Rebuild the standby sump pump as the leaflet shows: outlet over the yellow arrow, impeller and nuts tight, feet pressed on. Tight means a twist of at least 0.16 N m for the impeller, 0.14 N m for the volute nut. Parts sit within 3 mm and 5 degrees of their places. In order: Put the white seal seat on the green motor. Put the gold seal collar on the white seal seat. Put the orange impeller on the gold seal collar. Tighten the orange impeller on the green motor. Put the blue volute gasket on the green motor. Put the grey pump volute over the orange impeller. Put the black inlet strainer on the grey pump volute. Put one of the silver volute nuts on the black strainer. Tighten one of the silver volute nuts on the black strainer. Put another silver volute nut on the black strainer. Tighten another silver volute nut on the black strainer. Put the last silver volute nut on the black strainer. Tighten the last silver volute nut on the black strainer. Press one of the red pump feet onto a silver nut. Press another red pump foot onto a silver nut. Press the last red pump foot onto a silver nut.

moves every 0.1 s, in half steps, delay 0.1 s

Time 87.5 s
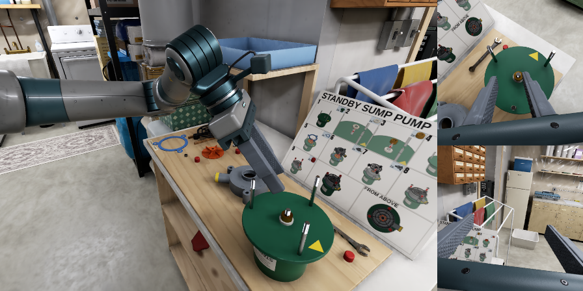C530 R562490259574507567567503426128e521543154 L527568337554583491484500401044e454547411

L433494621500444521500e437396563
L432518626498440522500e430432559
L434538627496436522500e427444552
L436548625494434521500e429472547
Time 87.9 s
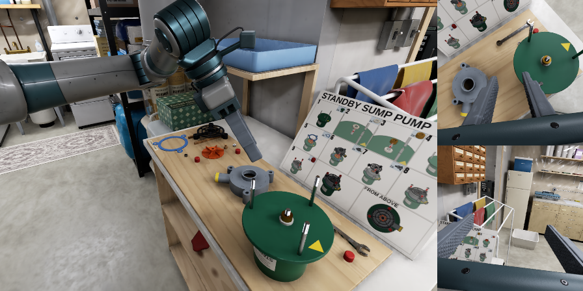C530 R562490260574507567567503426128e521543154 L516567357545589507516500401044e443533422

L439554624492432521500e428476542
L440558620490432522500e434488538
L442560619488432520500e435498532
L446562618486432519500e436516530
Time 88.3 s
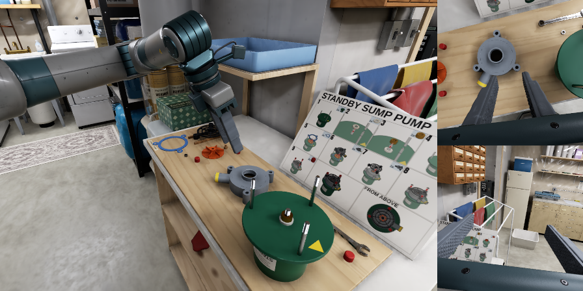C530 R562490260574507567567503426128e521543154 L507576377529594517552499415044e431530428

L450564619485432517500e437528526
L454562620483432516500
L459560619484434514500
L462558620482438512500
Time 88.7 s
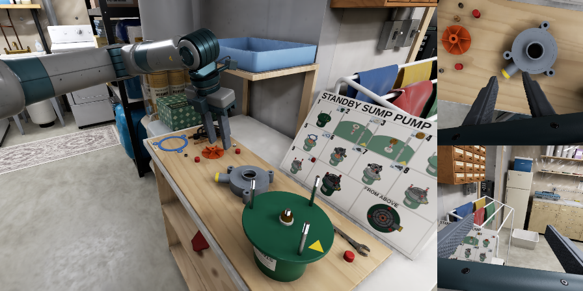C530 R562490260574507567567503426128e521544154 L499586397512598516581499441044e420535433

L467556619483440508500
L473554621484442506500
L478554623484446504500
L485552622484450504500
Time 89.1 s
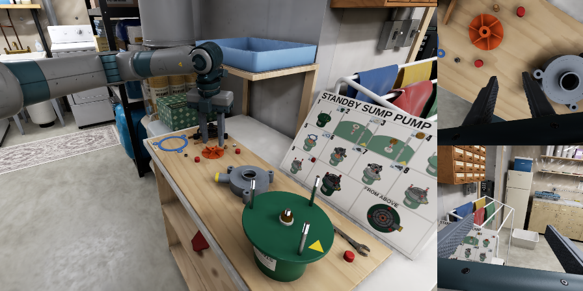C530 R562490260574507567567503426128e521543154 L494596417503600508596500472044e411540435

L490550618487458503500
L496548605489464501500
L499546577
L501540550499488498500
